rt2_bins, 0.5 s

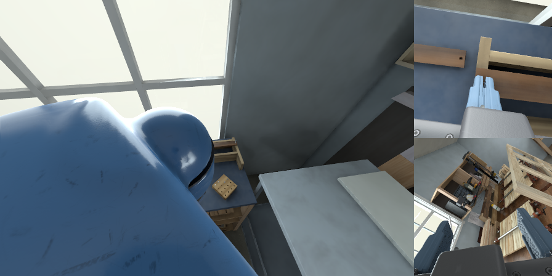R 169 -760 1670, -9 -100 -1, -72 7 -69, 94. L 350 698 970, 17 40 -90, 92 -38 0, 3. Base. Head 62 46. Camera 68 71 1762, 33 61 -72, 88 -47 0

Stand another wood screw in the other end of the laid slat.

0 128 128 128 128 128 128 0 128 128 142 128 128 128 241 128 128 128 128 128
